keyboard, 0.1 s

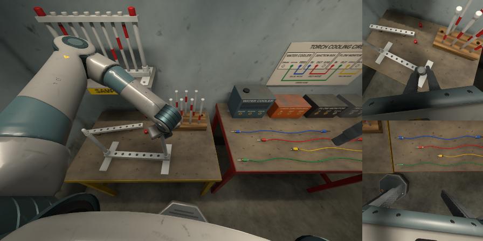R 583 346 194, 0 100 0, 99 0 -15, 128. L -103 525 352, -23 90 37, 86 1 52, 24. Base. Camera 827, 0 76 65, 100 0 0

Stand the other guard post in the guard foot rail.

L> f6 x24
